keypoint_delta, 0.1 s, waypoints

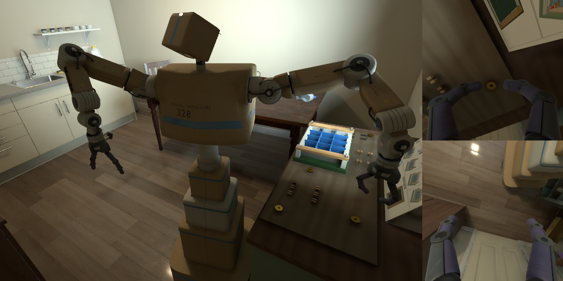R -486 565 791, 0 100 0, 96 0 -29, 126, tips 0 -74 146, 0 74 147. L 542 607 597, 0 100 0, 50 0 -87, 35, tips 0 26 130, 0 -26 130. Base. Camera 713, -3 49 87, 100 6 0

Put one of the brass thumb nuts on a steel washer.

R500500498 L498502498505500498495500502t500501500i500499500 B500500500
